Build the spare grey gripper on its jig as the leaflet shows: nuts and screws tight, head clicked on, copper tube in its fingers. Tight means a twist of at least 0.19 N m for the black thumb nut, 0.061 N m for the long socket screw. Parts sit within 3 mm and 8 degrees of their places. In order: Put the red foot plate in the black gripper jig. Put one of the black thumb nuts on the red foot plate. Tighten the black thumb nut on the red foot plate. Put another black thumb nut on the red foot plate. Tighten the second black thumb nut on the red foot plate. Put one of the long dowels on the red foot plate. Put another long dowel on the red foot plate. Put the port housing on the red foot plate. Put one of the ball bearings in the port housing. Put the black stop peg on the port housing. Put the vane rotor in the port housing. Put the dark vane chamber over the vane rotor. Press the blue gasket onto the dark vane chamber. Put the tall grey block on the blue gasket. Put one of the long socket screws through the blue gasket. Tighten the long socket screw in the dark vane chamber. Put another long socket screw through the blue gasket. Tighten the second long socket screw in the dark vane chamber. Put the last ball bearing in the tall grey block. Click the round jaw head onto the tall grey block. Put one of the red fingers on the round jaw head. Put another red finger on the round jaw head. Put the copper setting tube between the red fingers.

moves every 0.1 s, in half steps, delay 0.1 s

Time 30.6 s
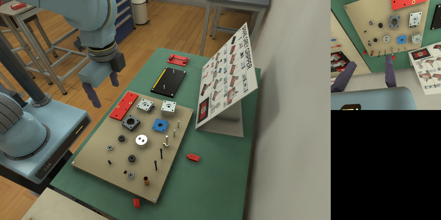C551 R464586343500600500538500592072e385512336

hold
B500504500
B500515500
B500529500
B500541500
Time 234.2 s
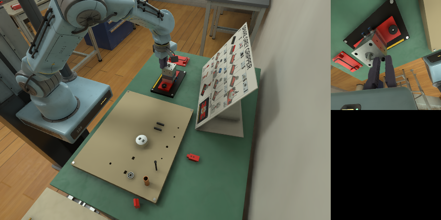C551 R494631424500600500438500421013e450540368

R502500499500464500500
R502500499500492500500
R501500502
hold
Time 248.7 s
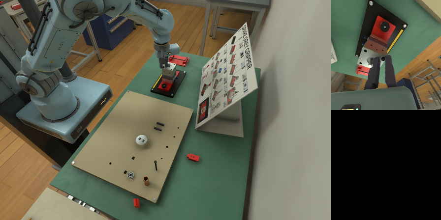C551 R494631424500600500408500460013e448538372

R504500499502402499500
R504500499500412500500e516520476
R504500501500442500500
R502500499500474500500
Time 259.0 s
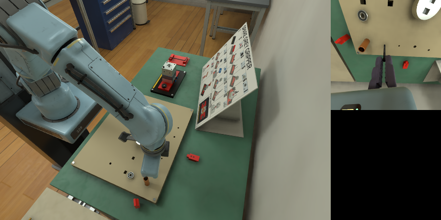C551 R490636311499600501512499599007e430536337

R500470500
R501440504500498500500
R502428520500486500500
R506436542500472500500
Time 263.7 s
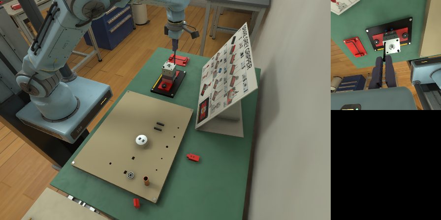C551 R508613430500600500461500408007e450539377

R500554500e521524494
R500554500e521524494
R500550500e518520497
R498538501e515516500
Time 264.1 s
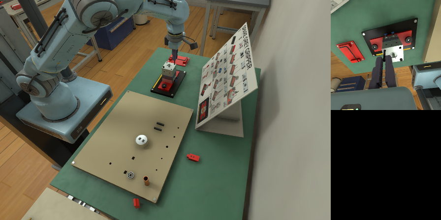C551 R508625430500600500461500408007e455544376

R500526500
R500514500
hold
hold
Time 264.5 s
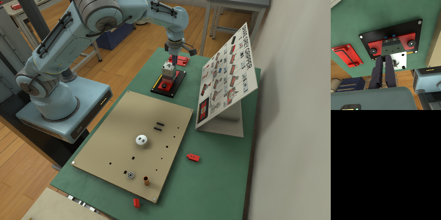C551 R508631430500600500461500408007e457547375

R498504501498544501500
R496504501498586501500
R497504503500602500500
R499504502500602500500
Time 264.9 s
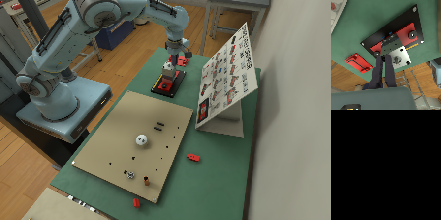C551 R508631430500600499427499432007e456545378

R499504504500604500500
R499502504500602500500e493492519
R501502504500604500500
R501502504500604500500
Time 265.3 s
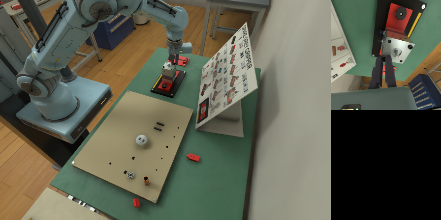C551 R507631430499600500400499503007e454542382

R503502503500604500500
R503502503500604500500
R505502503500602500500
R505502503500604500500
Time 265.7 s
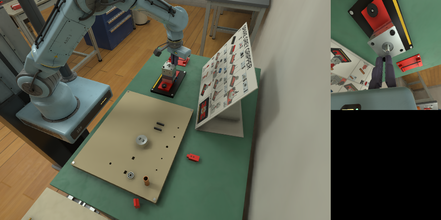C551 R507631431499600501432498573007e451540387

R504502501500602500500
R506500500500602500500
R506500500500604500500
R506500498500604500500
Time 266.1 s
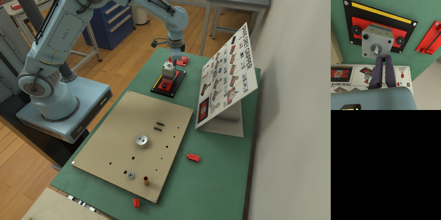C551 R508631431499600501502499600007e449538394

R506500498500604500500
R506500498500602500500e492498523
R505500496500606500500
R505500496502606499500
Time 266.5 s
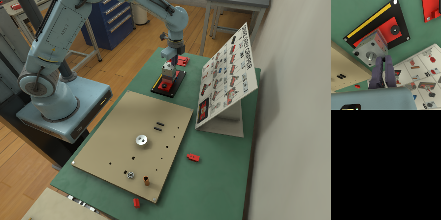C551 R509631431500600501572499569007e446537400

R505498494502604499500
R503498495500602500500
R503498495500604500500
R503498495500604500500
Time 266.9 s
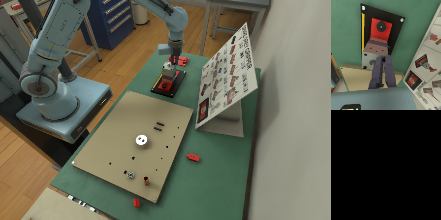C551 R509631431500600501600500497007e444537406

R501498496500602500500
R501498496499602498500
R501498496499604498500
R499498496501594498500
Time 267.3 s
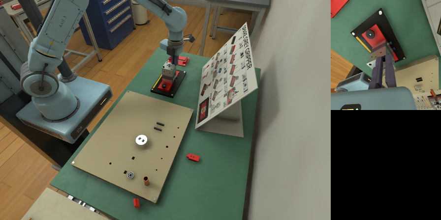C551 R509632430500600500568500427007e441537414

R501496498501556498500
R501496498500520500515
R502496499500504500506
hold
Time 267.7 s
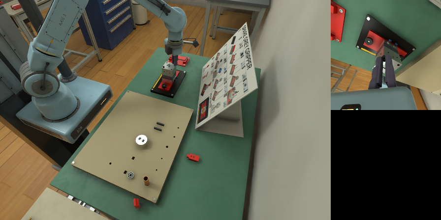C551 R509631430500600500538500408009e439538418

R500500500
hold
R499500498
R501498496501492502500
R503498497501456502500e512496476
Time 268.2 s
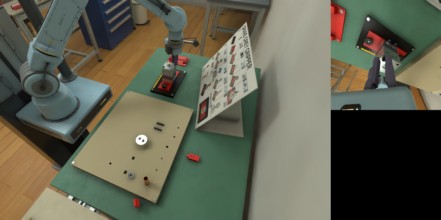C551 R509631429500600500539500408013e439537418

R504500501501418502500
R503500503500400500500
R504500505500396500500
R504500505500398500500
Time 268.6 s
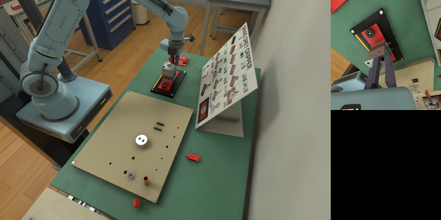C551 R509631430500600501585501448013e442537412

R502500506498398501500
R500500506498400501500
R498500507500398500500
R499502504500400500500
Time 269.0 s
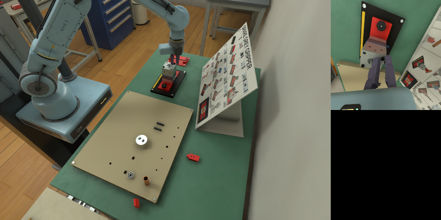C551 R510631431499600500597500523013e445537406

R497502505500400500500
R495502504500400500500
R494500502500398500500
R494500502498400501500e511506467
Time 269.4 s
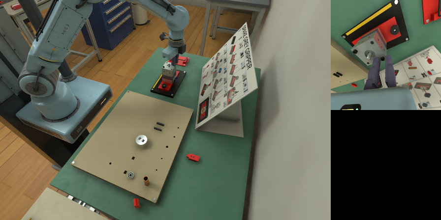C551 R509631432500600501552500585013e447537400

R494502502498400501500
R496502501500400500500
R494500500500398500500
R493500498500396500500
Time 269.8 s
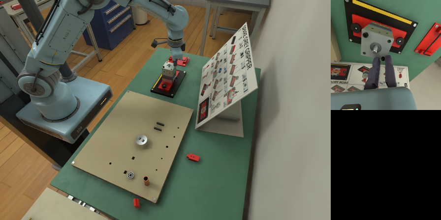C551 R508631432500600500478500598013e449539394

R495500497500398500500
R497500497500400500500
R497502497500398500500
R496502495500396500500
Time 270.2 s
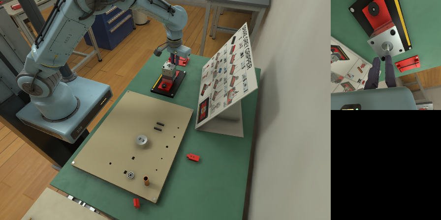C551 R507631431500600500415500553013e451540388

R498500494500398500500
R500500494500398500500
R500502494500398500500
R501502496500398500500e514516469
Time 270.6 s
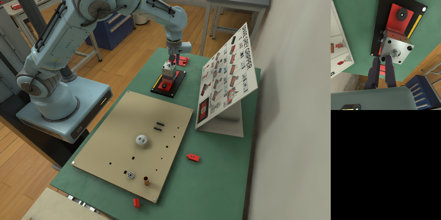C551 R507631430500600500402500478013e453542382

R503500497500398500500
R505500496501398502500
R506500500501404502500
R504500501500442500500
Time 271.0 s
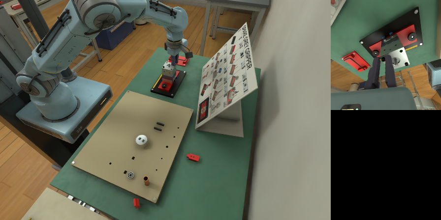C551 R507631429500600500446500416013e456545376

hold
hold
hold
R500500500500500500487
hold
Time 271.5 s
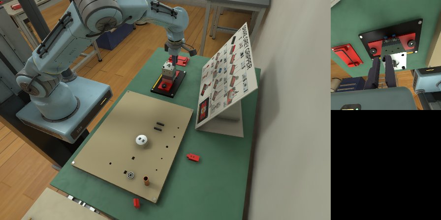C551 R508631429500600500461500408013e457547375

hold
hold
hold
hold
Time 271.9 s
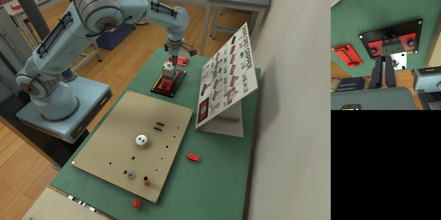C551 R508631430500600500461500408007e457547375

R498500501500524500500
R496500501500566500500
R497500503500594500500
R497500503500600500500
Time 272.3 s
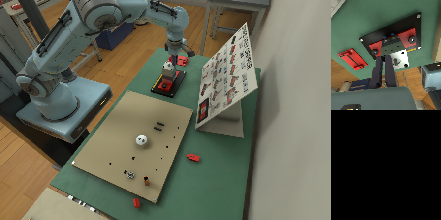C551 R508631430500600500440500420007e456545376

R497500503500600500500e491488517
R499500504500604500500
R499498504500602500500
R501498504500602500500
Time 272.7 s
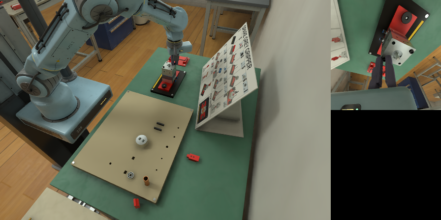C551 R507631430500600501401500484007e454543381

R501498504500602500500
R501498504498602501500
R503498503498602501500
R503498503500602500500
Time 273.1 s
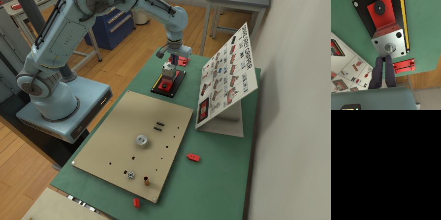C551 R507631431499600501419499558007e451540387

R504498501500602500500
R504496501500604500500e490494524
R504496501499602498500
R504496499499604498500
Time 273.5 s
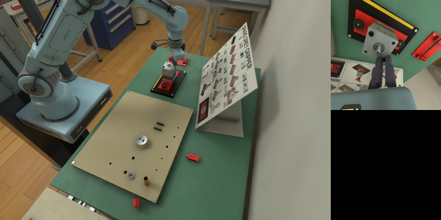C551 R508631431499600501483499599007e449538393

R504496499500602500500
R504496499501600502500
R503496497500602500500
R503494497500602500500
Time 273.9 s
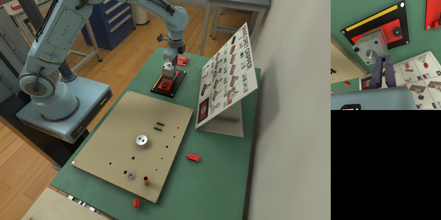C551 R508631431499600501558500581007e447537399

R503494497500602500500
R501494496500600500500
R501494496500600500500e489496520
R501494496500604500500
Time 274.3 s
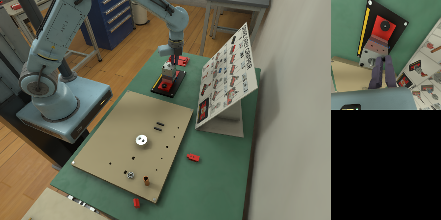C551 R509631431499600500598501517007e444537406

R501494496502602499500
R499494496499600498500
R499494496499600498500
R499492498502602499500
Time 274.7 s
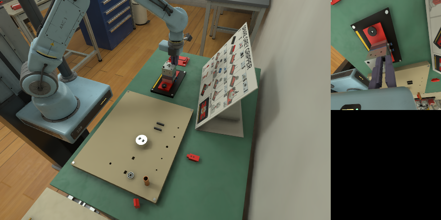C551 R509632430499600500581501442007e442537412

R499492498502580499500
R499492498499538498500
R500494500499508498514
R500494500500500500506
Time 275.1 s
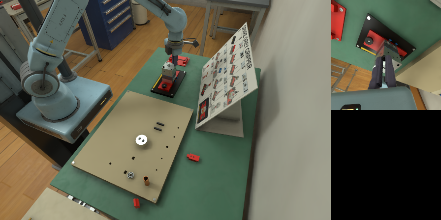C551 R508632430500600500539501408007e440537417

hold
R500502500
hold
hold
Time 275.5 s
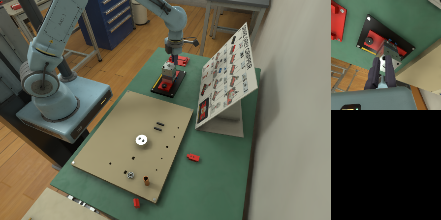C551 R509631430500600501538501408013e440537417

hold
R501500496
R501500496500476500500
R504500499500434500500
R505500503500406500500
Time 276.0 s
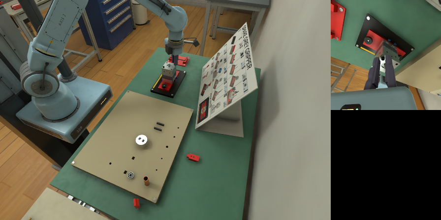C551 R509631429500600501545501411013e440537416

R506500505500398500500
R504500505498398501500
R502502506498398501500e515500466
R500502506500398500500
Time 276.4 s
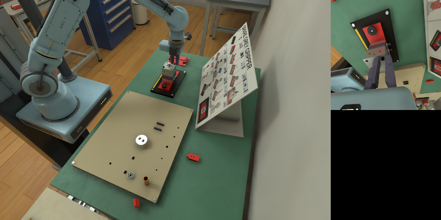C551 R510631430500600500594501465013e443537410

R499500504500398500500
R497500505500400500500
R497500505500398500500
R497502503498396501500
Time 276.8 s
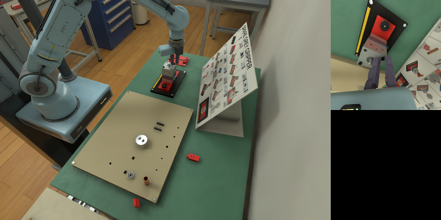C551 R509631431500600501591500541013e446537403

R495502504498396501500
R495500504500400500500
R494500502500400500500
R494502502500400500500
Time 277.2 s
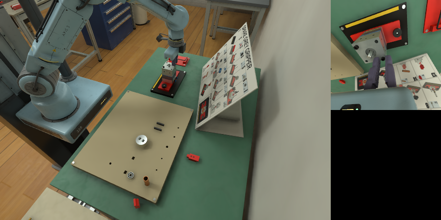C551 R509631432500600500535500594013e448538397

R494502502500396500500
R495500497500398500500
R495500497500400500500
R495500497500398500500e511510467
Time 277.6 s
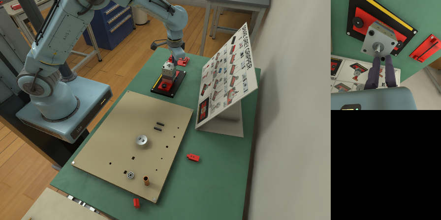C551 R507631432500600501459499591013e450538392

R496500495500398500500
R498502494500398500500
R497502497500398500500
R499500496500398500500
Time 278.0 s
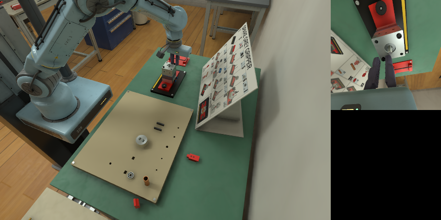C551 R507631431499600500407499536013e452541385

R500500494500396500500
R502500493500396500500
R503500495500398500500
R503500497500398500500e514518471
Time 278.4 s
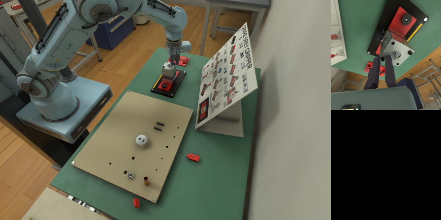C551 R507631430500600500409500460013e454543379

R506502498500398500500
R506502498500422500500
R502500501500462500500
hold
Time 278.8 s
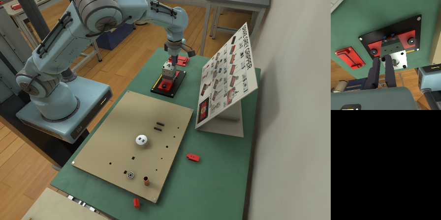C551 R508631429500600500458500409013e457547375

R498500501501500502500
hold
hold
R500500500500500500487
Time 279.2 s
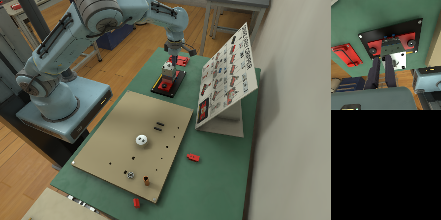C551 R508631429499600500461500408013e457547375

hold
hold
hold
hold
